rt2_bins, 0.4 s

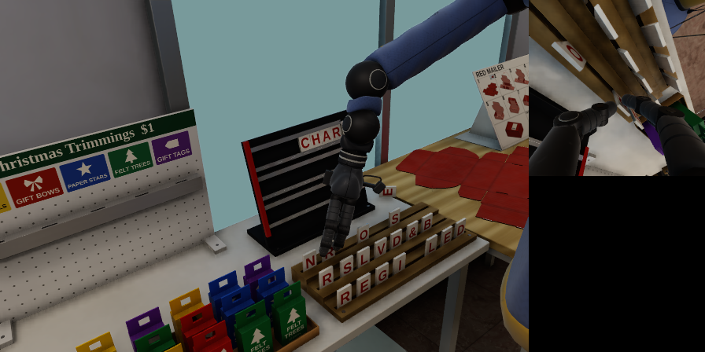R 598 -125 71, 6 33 -94, -64 74 22, 29, tips 0 -11 176, 15 17 178, -15 63 178. Camera 78 490 627, 69 -58 -43, -67 -74 -9

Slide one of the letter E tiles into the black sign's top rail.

0 128 128 128 128 128 128 240 128 129 126 128 121 124 128 128 128
